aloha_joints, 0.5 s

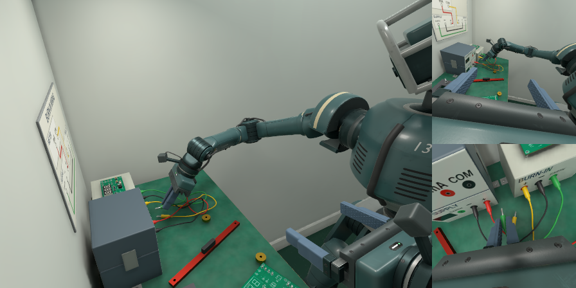R joints 50 58 -48 99 -130 72 38, 576 -351 75, 56 -5 -82, -8 -100 0, 10. L joints 39 37 -13 117 -70 72 -29, 408 86 299, 6 -98 -21, -100 -7 3, 110. Torso joints 383. Base. Camera 681 299 586, -36 -83 -43, -91 40 -2
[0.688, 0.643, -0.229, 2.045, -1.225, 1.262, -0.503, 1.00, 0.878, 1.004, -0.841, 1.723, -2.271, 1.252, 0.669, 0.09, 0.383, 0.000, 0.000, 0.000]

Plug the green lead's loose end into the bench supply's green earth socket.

[0.689, 0.643, -0.229, 2.045, -1.225, 1.262, -0.504, 1.00, 0.923, 0.834, -0.896, 1.732, -2.336, 1.300, 0.674, 0.00, 0.383, 0.000, 0.000, 0.000]
